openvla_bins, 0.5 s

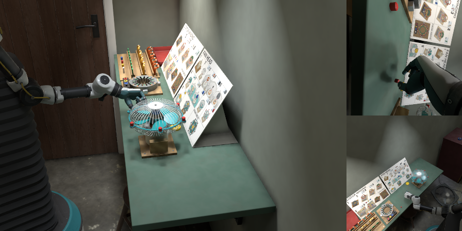R -139 -18 1664, 59 80 -11, 65 -39 65, 13, tips 15 27 124, 15 67 126, 6 44 74, -10 40 66, -21 39 59. Base. Camera 848, -1 -87 -50

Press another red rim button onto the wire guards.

129 128 126 151 118 151 34 128 128 128 128 128 128 128 128 128 128 128 128 128 128 128 128 128 128
